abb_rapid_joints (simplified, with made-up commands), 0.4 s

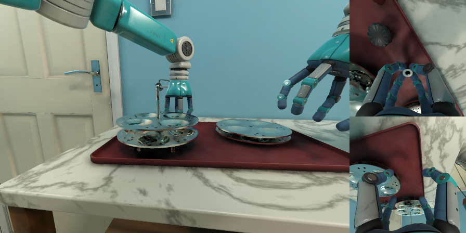R joints 110 50 -96 88 -54 63 92, 510 -92 94, -3 34 -94, -76 61 24, 79, tips 0 -46 123, 47 0 123, 0 47 123, -46 0 123. L joints 106 34 -111 49 -56 76 56, 627 205 32, 0 0 -100, 88 47 0, 15, tips 0 14 123, 14 0 124, 0 -15 123, -14 0 124. Torso joints 318. Base. Head 22 11. Camera 166 34 141, 91 36 -20, 37 -93 0
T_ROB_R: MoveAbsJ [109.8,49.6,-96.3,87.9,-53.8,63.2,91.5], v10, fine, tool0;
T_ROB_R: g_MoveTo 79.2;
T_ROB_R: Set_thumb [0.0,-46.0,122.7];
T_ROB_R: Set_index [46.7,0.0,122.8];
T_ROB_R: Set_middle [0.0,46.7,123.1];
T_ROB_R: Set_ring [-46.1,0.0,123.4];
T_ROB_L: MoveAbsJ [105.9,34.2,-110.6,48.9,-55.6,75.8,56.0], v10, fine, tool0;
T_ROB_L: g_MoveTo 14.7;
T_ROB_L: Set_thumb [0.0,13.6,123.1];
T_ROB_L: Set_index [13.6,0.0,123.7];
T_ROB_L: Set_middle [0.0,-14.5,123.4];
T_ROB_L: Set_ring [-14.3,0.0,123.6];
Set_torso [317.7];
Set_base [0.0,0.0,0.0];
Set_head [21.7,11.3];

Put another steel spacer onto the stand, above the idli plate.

T_ROB_R: MoveAbsJ [109.9,49.6,-96.3,87.9,-53.8,63.2,91.6], v10, fine, tool0;
T_ROB_R: Set_thumb [0.0,-46.2,122.7];
T_ROB_R: Set_index [47.1,0.0,122.8];
T_ROB_R: Set_middle [0.0,47.0,123.1];
T_ROB_R: Set_ring [-46.5,0.0,123.4];
T_ROB_L: MoveAbsJ [107.7,35.5,-110.3,50.6,-55.4,77.0,56.7], v50, fine, tool0;
T_ROB_L: g_MoveTo 0.0;
T_ROB_L: Set_thumb [0.0,2.0,117.3];
T_ROB_L: Set_index [-4.9,0.0,113.9];
T_ROB_L: Set_middle [0.0,3.0,113.9];
T_ROB_L: Set_ring [4.2,0.0,113.8];
Set_base [-0.1,0.0,0.0];
